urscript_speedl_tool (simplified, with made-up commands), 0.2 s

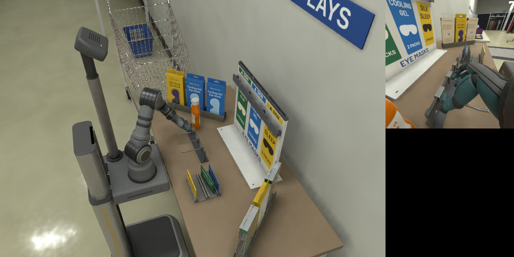R -46 1240 1351, 68 71 21, 30 0 -95, 25, tips 13 13 90, 13 65 91, 5 36 62. Base. Camera 1344, -2 68 73, 100 3 0

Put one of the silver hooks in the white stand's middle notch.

speedl(in_tool([0.002, -0.002, 0.002, 0.00, 0.00, 0.00]), a=5)
rq_move(173)
set_thumb([0.000, 0.000, 0.000])
set_index([0.000, 0.000, 0.000])
set_middle([0.000, 0.000, 0.000])
set_base([0.000, 0.000, 0.00])
